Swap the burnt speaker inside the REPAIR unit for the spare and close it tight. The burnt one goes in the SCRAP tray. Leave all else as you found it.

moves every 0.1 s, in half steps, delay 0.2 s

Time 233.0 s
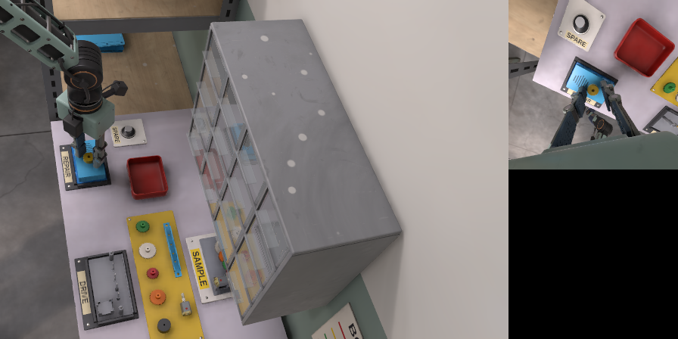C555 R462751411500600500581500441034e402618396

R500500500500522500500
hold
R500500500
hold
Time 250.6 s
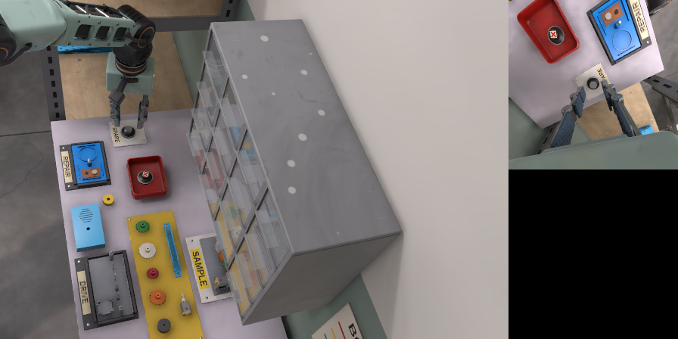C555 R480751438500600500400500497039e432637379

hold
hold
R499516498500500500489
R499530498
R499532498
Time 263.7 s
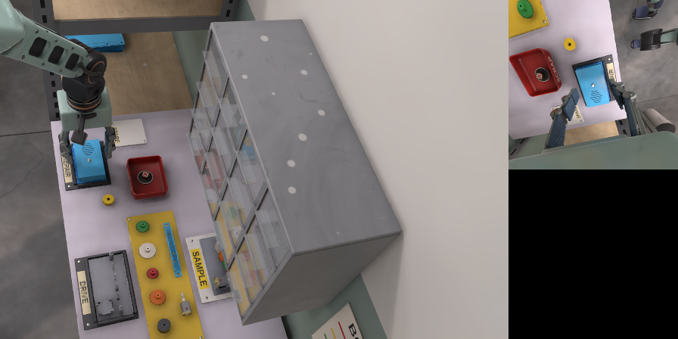C555 R462750411501600500406501465067e426616359

R550502422500404500500
R546510426500410500500
R533520446500432500500
R518534473500464500500
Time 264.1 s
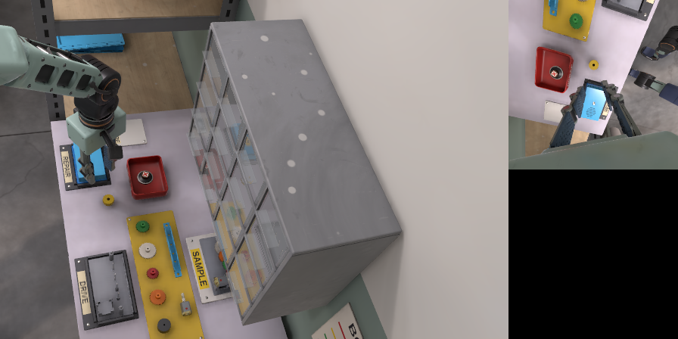C555 R471748396500600500445500416040e431619342

R507532492499486498500
R502516499
hold
hold
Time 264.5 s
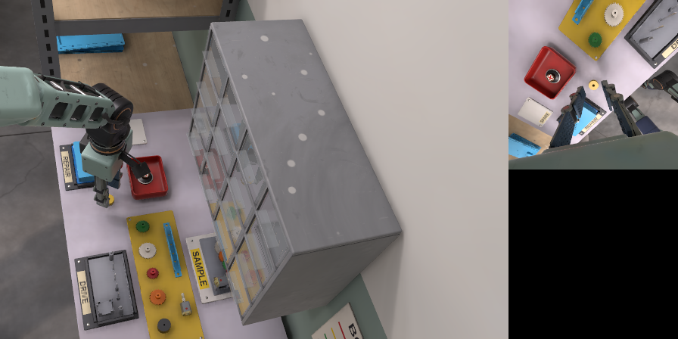C555 R475754390500600500468500405040e434624340

hold
hold
R499514498500500500495
R499528498
R500528500
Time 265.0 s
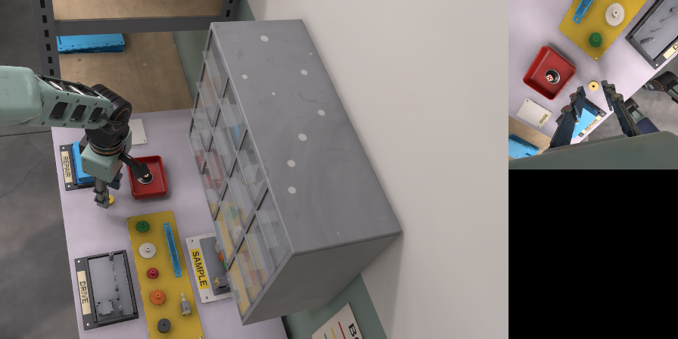C555 R475754390501600500468500405040e435624340

R500520500
R500512500
R500504500
hold
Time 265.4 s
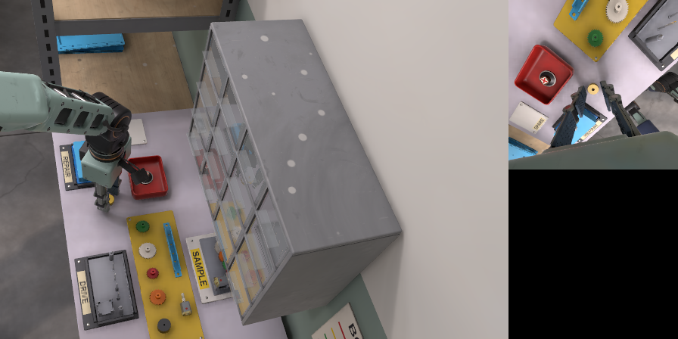C555 R474760390500600500468500405035e436627341

R500500500500500500465
R500500500
hold
hold
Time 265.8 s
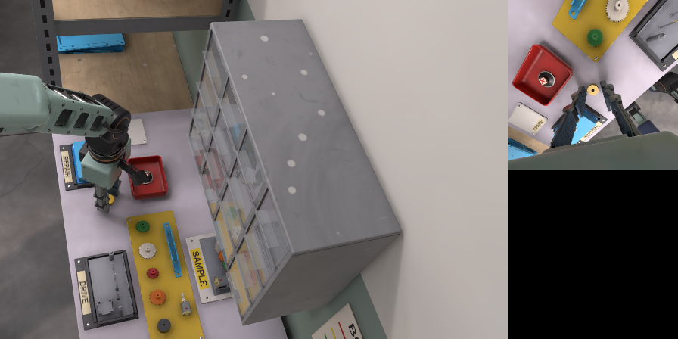C555 R474760390501600500468500405034e436627341

hold
hold
hold
hold
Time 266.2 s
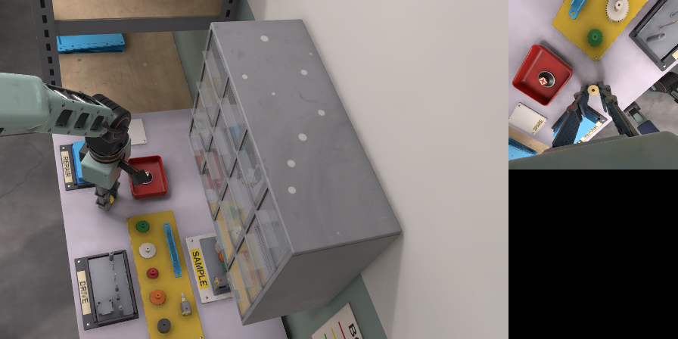C555 R474760390500600500468500405023e436627341

R500478500
R499456503500496500500
R490444512498480501500
R483444524498460501500
R472462543498434501500
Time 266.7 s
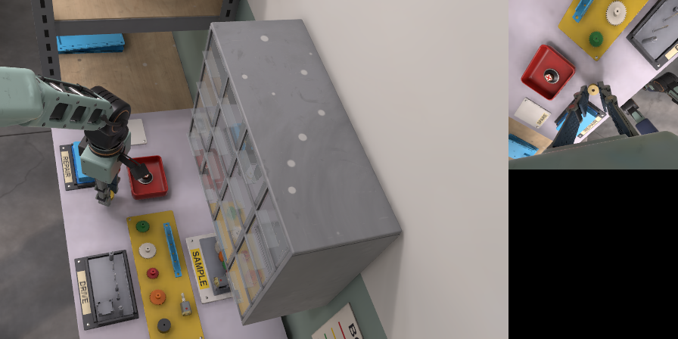C555 R474752391501600500474500403023e433622340

R466482557498410501500
R460496564500398500500
R461500562500400500500
R467504550500420500500
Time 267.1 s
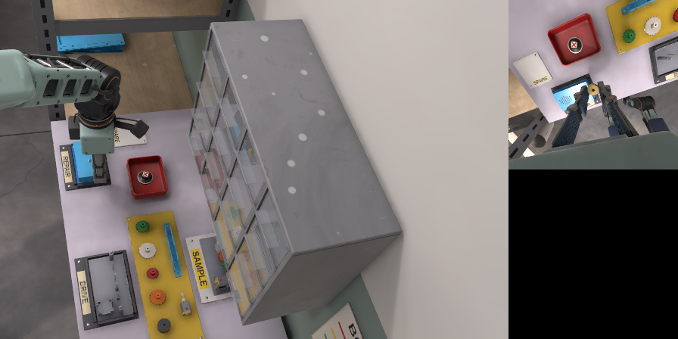C555 R467746402501600500537499407023e434623341

R477506538501442502500e517524507
R488512521501468502500e514522502
R498518505
R500514500502498499500
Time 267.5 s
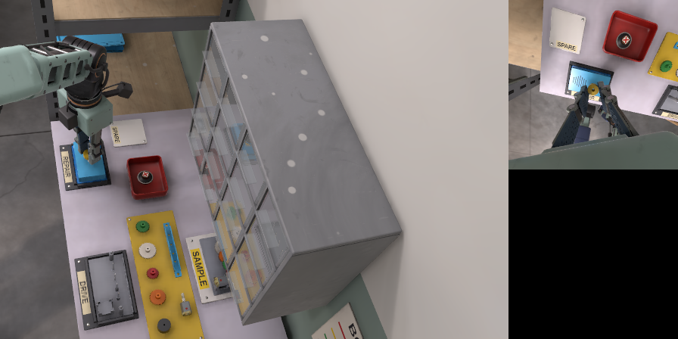C555 R462748411500600500574500433023e437627343

hold
hold
R500500500
hold
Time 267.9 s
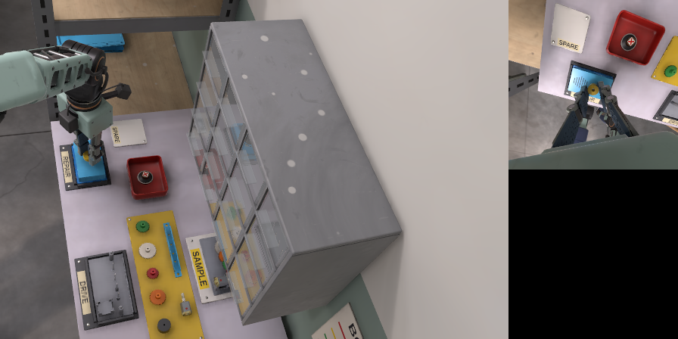C555 R461749411500600500575500434023e437628343

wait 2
R500502500
R503504501
R503506501
R500506500
R500506500
R500506500498508501500
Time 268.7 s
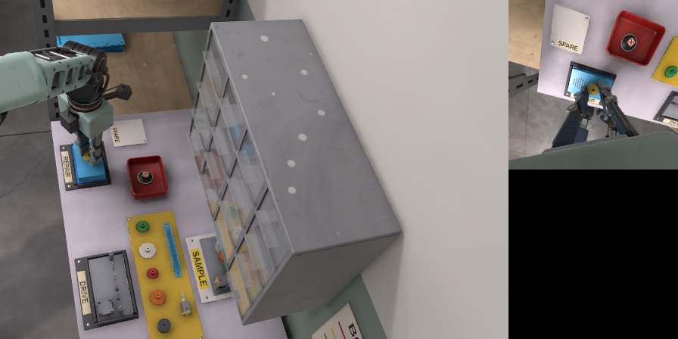C555 R462750411500600500575500434023e438629343

R500508500498550501500
R500508500500594500500
R500508500502614499500
R500508500503616501500
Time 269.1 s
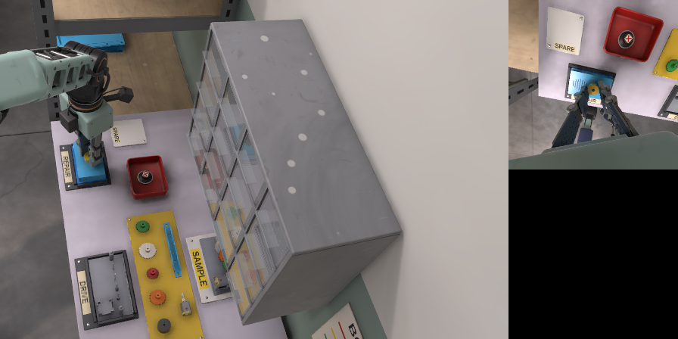C555 R462751411500600500555500417023e436627347

R500506500501618502500
R503502501500618500500
R503502501500618500500
R503502501500616500500
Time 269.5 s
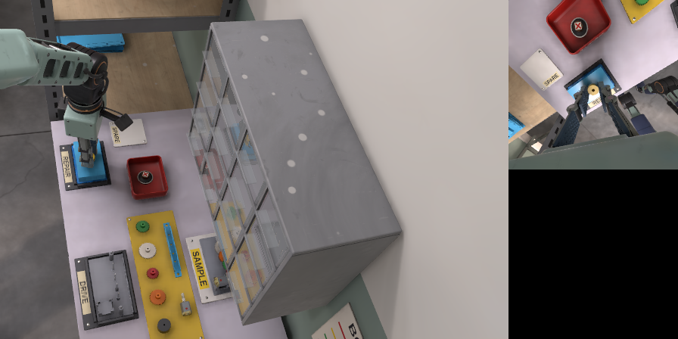C555 R462751411500600500470500405023e431622354

R503502501500616500500
R503502501500618500500
R503502501500618500500
R503502501500616500500
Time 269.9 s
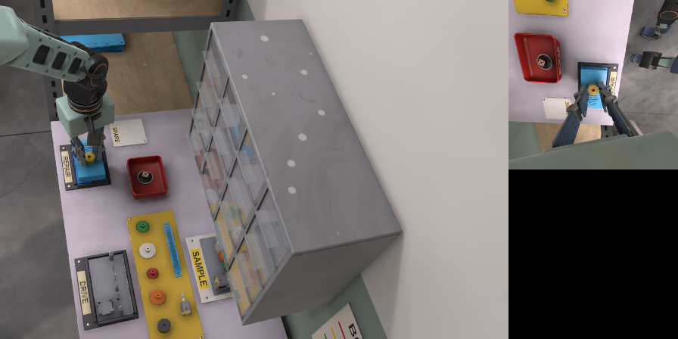C555 R462751411500600500407500464023e426618361

R503502501502616499500
R503502501502618499500
R503502501500618500500
R503502501500616500500
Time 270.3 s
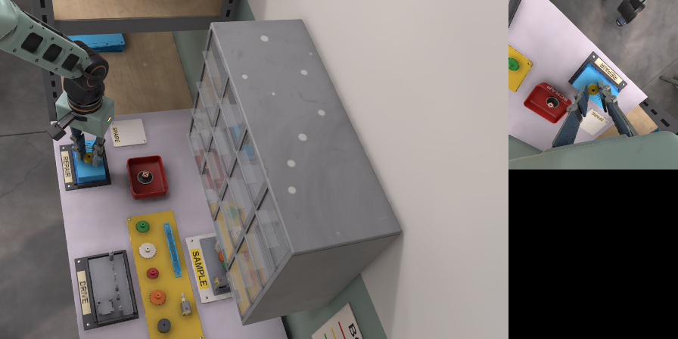C555 R461751411500600500413500550023e420615369

R503502501502616499500
R503502501502618499500
R503502501502616499500
R503502501502616499500
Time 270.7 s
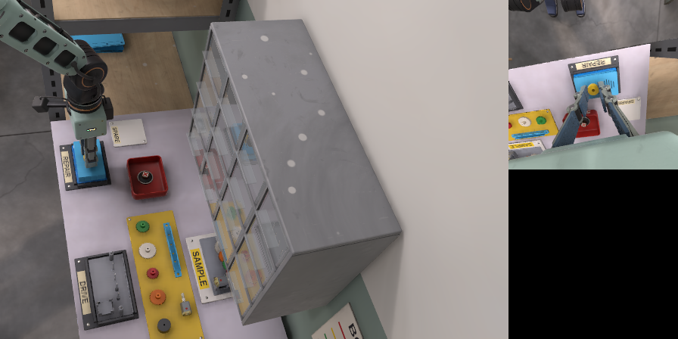C555 R461751411500600500484500599023e415614377

R503502501502618499500
R503502501500618500500e483504529
R503502501500618500500
R503502501502616499500
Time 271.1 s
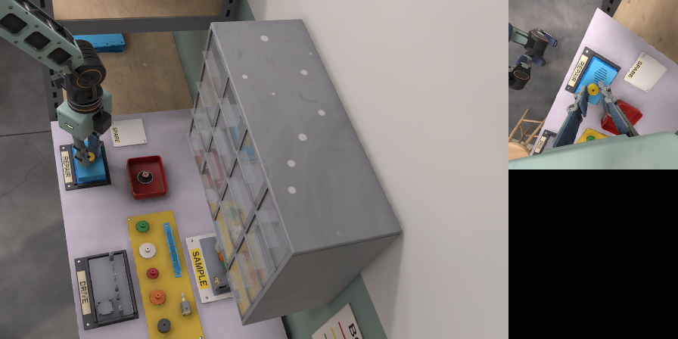C555 R461751411500600500568500574023e410615384

R502502499502616499500
R502502499500616500500
R502502499500616500500
R502502499500616500500
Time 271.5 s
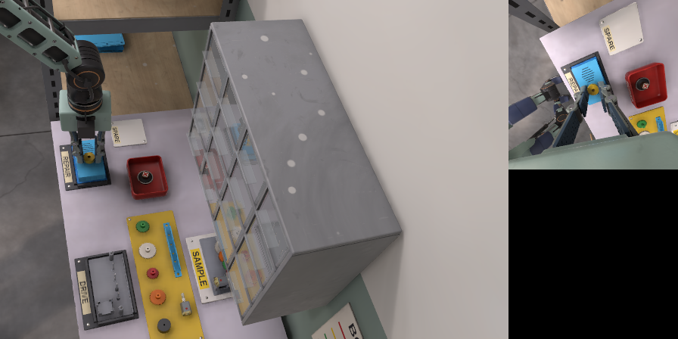C555 R462751411500600500600500494023e405617391

R502502499500616500500
R502502499500608500500
R500504500500568500500
hold
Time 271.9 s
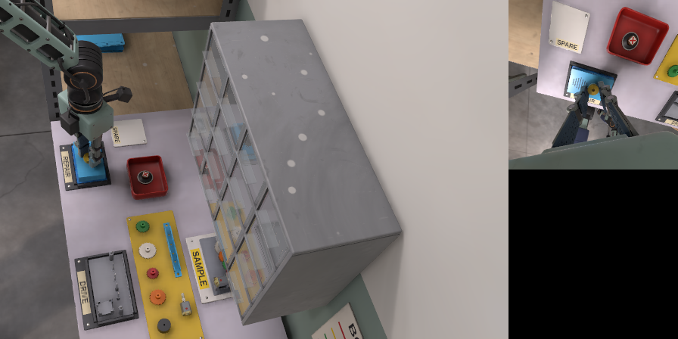C555 R462751411500600500559500419023e400620398

hold
hold
R502502499500500500510
hold
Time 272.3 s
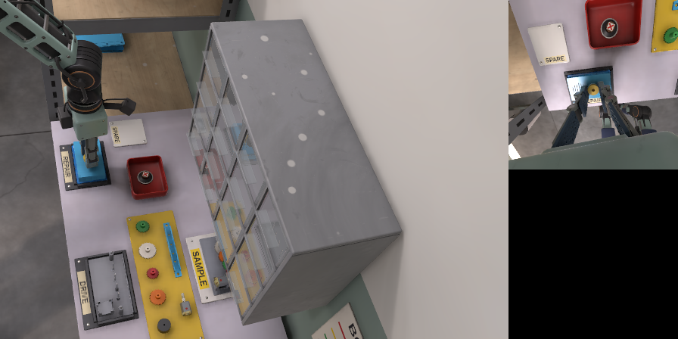C555 R462751411500600500541500409023e399620400

hold
R498502501
R498500501500472500500
R500500500500424500500
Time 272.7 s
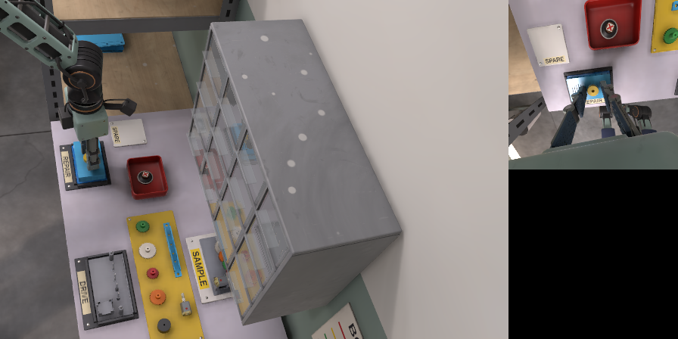C555 R462752411500600500541500409033e399621400

R500500500500394500500
R500500500500384500500
R500500500500382500500
R500498500499384498500
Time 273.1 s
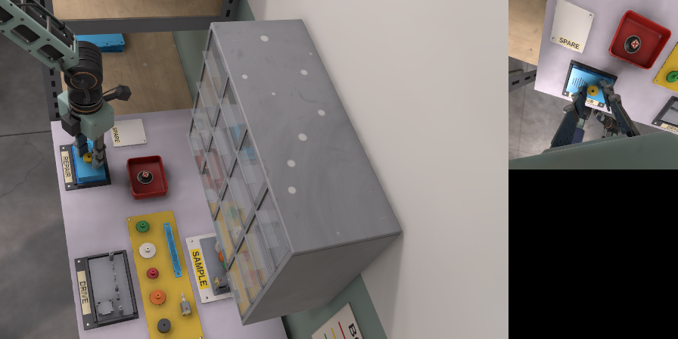C555 R462752411500600500591500458033e404618394

R500498500499384498500
R498500501500384500500
R500500500500384500500
R500500500500384500500
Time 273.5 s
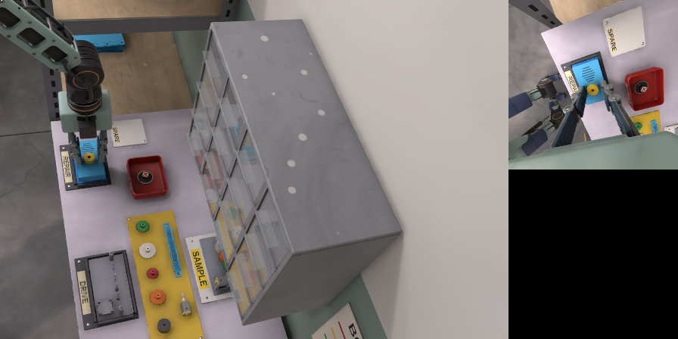C555 R462752411500600500590500544033e409615386

R500500500498384501500
R503500501500384500500
R500500500500384500500
R499500498500384500500
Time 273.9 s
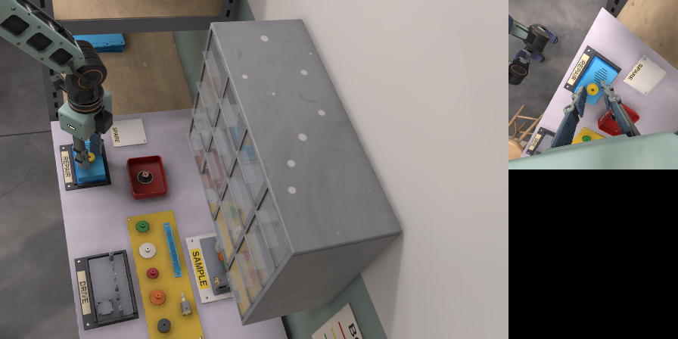C555 R462752411500600500522500598033e414615379

R500500500500384500500
R500500500499386498500
R500500500499386498500
R500500500498384501500
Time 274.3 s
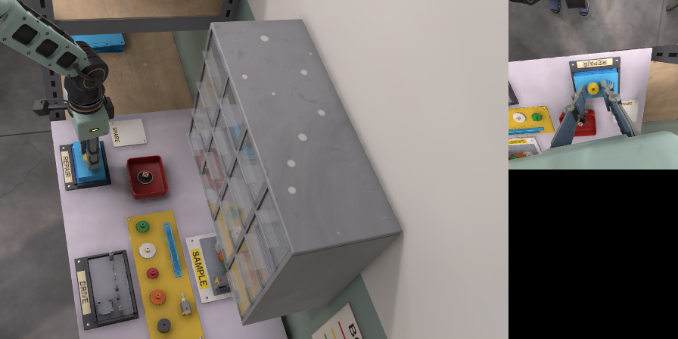C555 R462752411500600500447500585033e418615373

R500500500498384501500
R500500500500384500500
R500500500500384500500
R499502498500386500500
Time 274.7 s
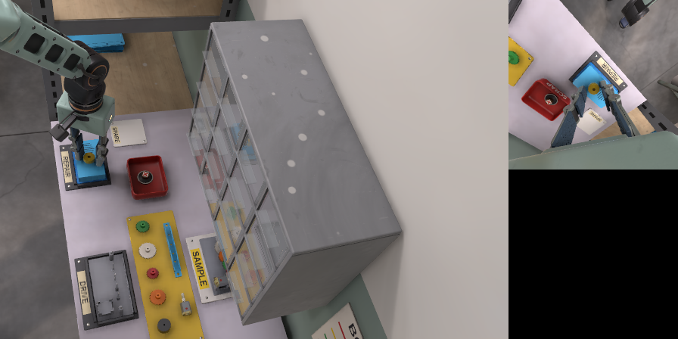C555 R462751411500600500400500500033e425617364

R500500500499384498500
R500500500499384498500
R500500500500384500500
R500500500500384500500
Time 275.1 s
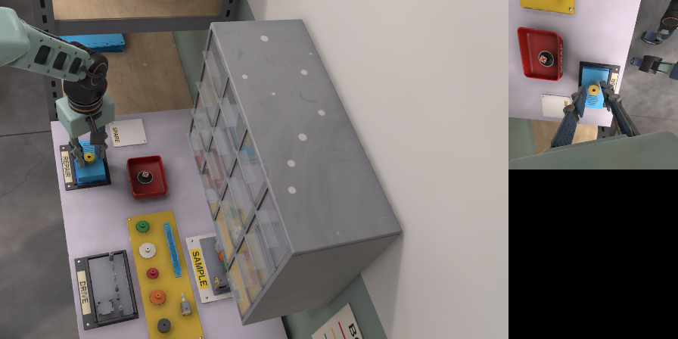C555 R462751411500600500437500422033e430620356

R500500500500384500500
R500502500499384498500
R500502500499384498500
R498500501498384501500
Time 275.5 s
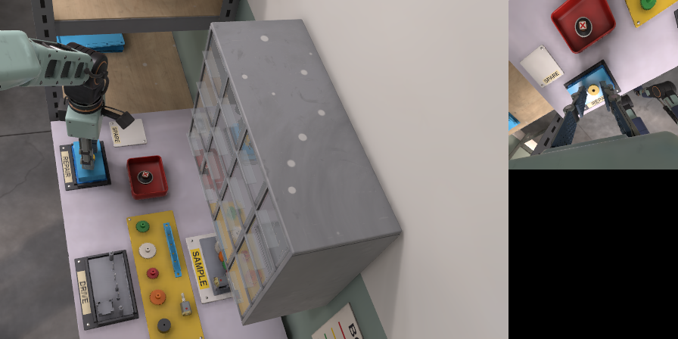C555 R462752411500600500521500402033e435625349

R500500500498410501466
R502500499500458500500e508514485
hold
hold
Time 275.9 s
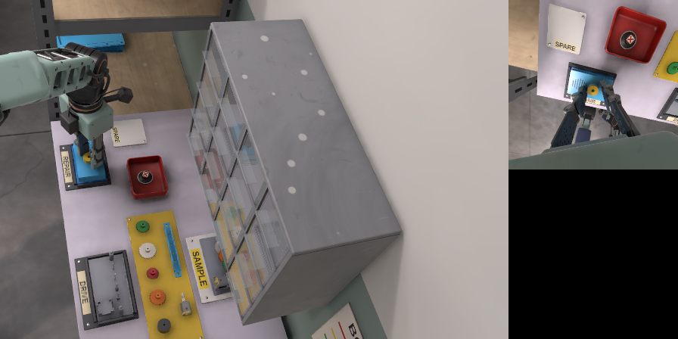C555 R462752411500600500575500434025e438630344

hold
hold
hold
hold
R499500498500550500500
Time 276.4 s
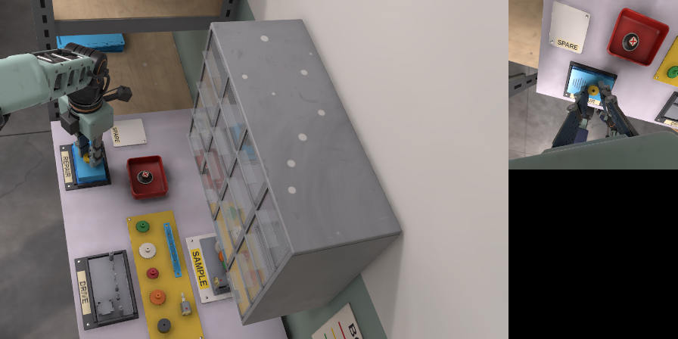C555 R462752411500600500575500434023e438630344

R499502498500600500500
R500502500500618500500
R500502500500618500500
R500502500500616500500
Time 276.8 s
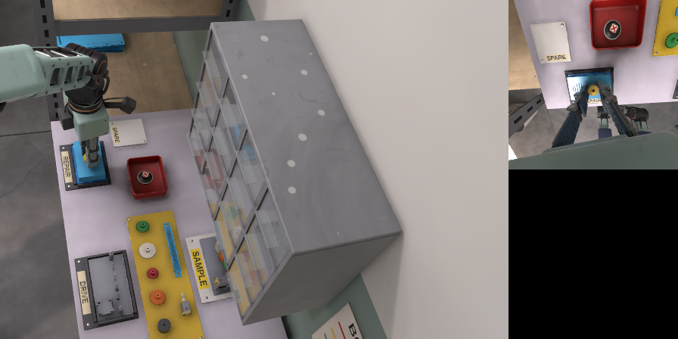C555 R462752411500600500525500403023e435626348

R500502500502616499500
R500500500502616499500
R501500502502618499500
R501500502501616502500
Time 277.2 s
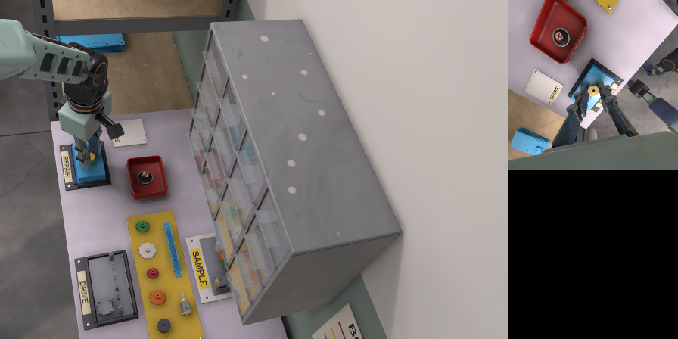C555 R462752410500600500440500420023e430620356

R501500502502616499500
R501500502502616499500
R502500504500616500500
R504500503500616500500
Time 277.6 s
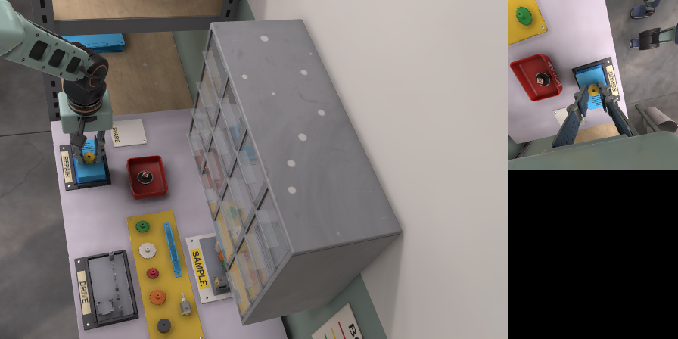C555 R461752410500600500400500497023e425617363

R504502503502616499500
R504502503502616499500
R505502502500616500500
R504502500499616498500
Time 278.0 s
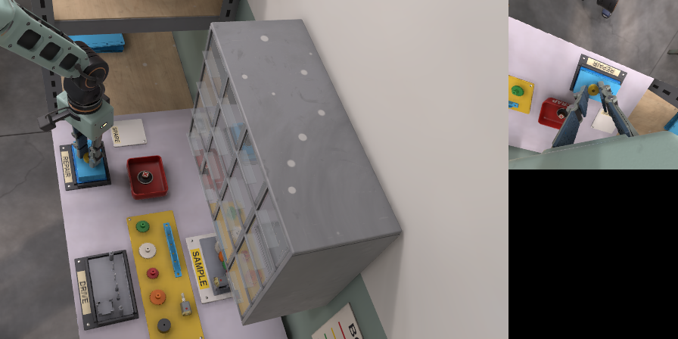C555 R461752411499600500435499576023e420615371

R504502500501616497500
R504502500502616499500
R504502500502616499500
R504504500501616497500e481502529
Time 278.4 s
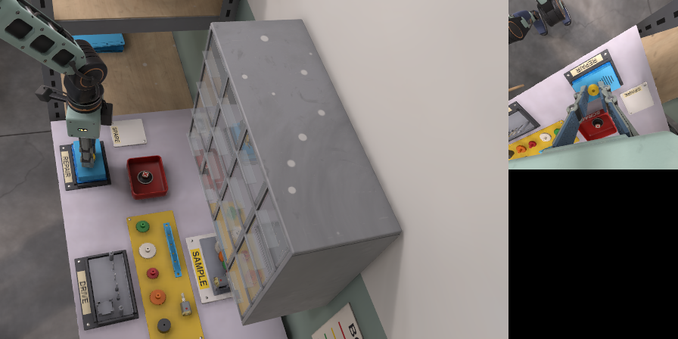C555 R461751411499600500507500600023e415615377

R504504498499618498500
R505504497500616500500
R504504498502616499500
R503504496501616497500
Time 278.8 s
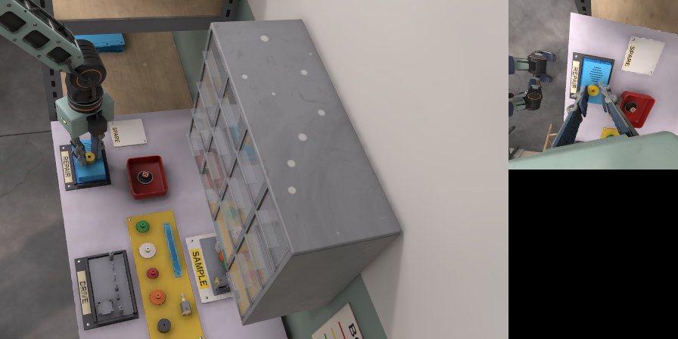C555 R461752411499600500582501557023e410615384

R503504496500618500500
R503502496498616501500
R501502497498616501500
R501504497500616500500
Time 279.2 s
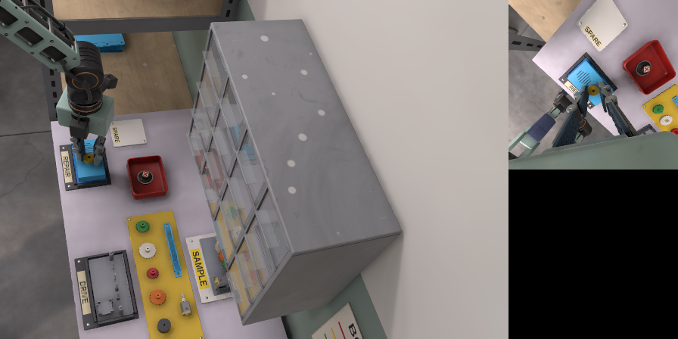C555 R462752411500600501596501472023e405617391

R499504498500608500510
R500504500498566501500
R500502500498522501500
hold
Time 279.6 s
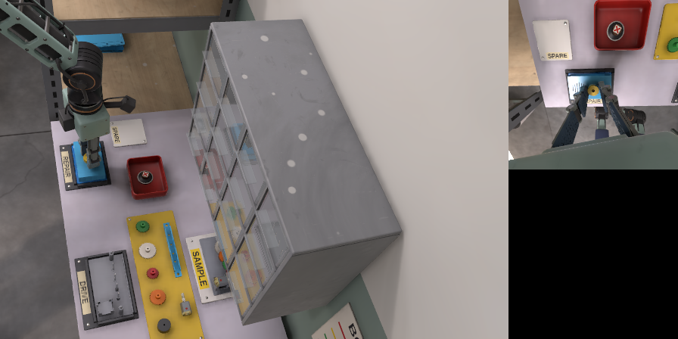C555 R462752411500600500543500410033e399621400

hold
hold
hold
R499502498500450500500
R499500498499402498500
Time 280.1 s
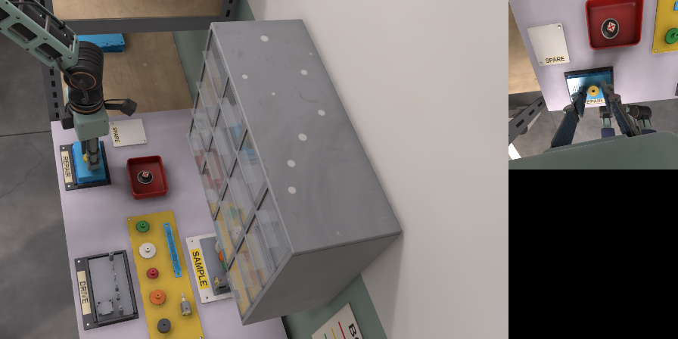C555 R462752411500600500541500409034e399621400

R499500498499384498500
R498498501500384500500
R500500500500384500500
R501498502500382500500
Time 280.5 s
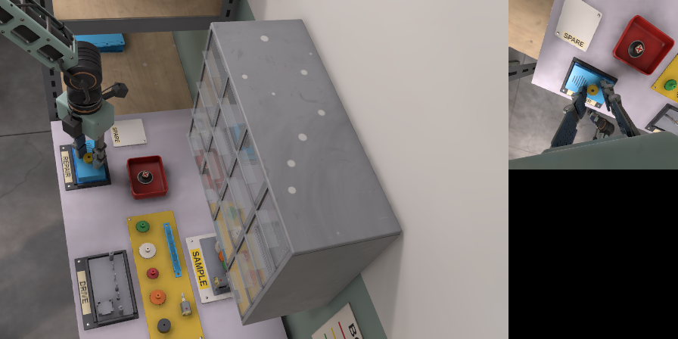C555 R462752411500600500595500467033e404618393

R500500500500384500500
R500500500500384500500
R500500500500384500500
R500500500500384500500
